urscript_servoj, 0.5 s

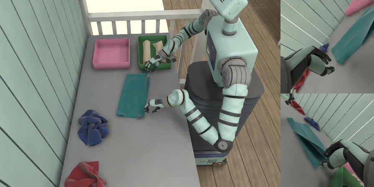R joints 18 45 -38 136 26 -72 71, 412 -114 65, 28 23 -93, 90 28 34, 18, tips 13 24 105, 18 55 105, 3 55 106. L joints 12 44 -21 138 39 -89 65, 428 212 83, 26 0 -96, -95 17 -26, 18, tips 13 -24 104, 18 -55 106, 3 -55 106. Torso joints 238. Base. Camera 483 920 1067, 0 -65 -76, -100 2 -2
servoj([0.3082, 0.7837, -0.6601, 2.3655, 0.4599, -1.2539, 1.2346]) # right
rq_move(197) # right
set_thumb([0.013, 0.024, 0.105]) # right
set_index([0.018, 0.055, 0.105]) # right
set_middle([0.003, 0.055, 0.106]) # right
servoj([0.2060, 0.7743, -0.3579, 2.4022, 0.6741, -1.5491, 1.1262]) # left
rq_move(197) # left
set_thumb([0.013, -0.024, 0.104]) # left
set_index([0.018, -0.055, 0.106]) # left
set_middle([0.003, -0.055, 0.106]) # left
set_torso([0.238])
set_base([0.000, 0.000, 0.0000])

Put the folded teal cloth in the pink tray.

servoj([0.2326, 0.7676, -0.6743, 2.3059, 0.3290, -1.1306, 1.2194]) # right
rq_move(198) # right
set_thumb([0.013, 0.024, 0.104]) # right
set_index([0.018, 0.054, 0.105]) # right
set_thumb([0.013, -0.024, 0.105]) # left
set_index([0.018, -0.056, 0.105]) # left
set_middle([0.003, -0.055, 0.105]) # left
set_base([0.000, 0.000, -0.0001])
